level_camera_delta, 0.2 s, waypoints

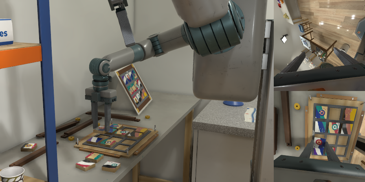R -148 478 1351, 0 100 -1, 88 -1 -48, 49. L -30 20 775, 23 64 -74, 19 71 67, 128. Base. Camera 539, 0 23 97, 100 -1 0

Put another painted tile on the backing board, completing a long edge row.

R503514507501492500490 L500500500500500500500 B500500500
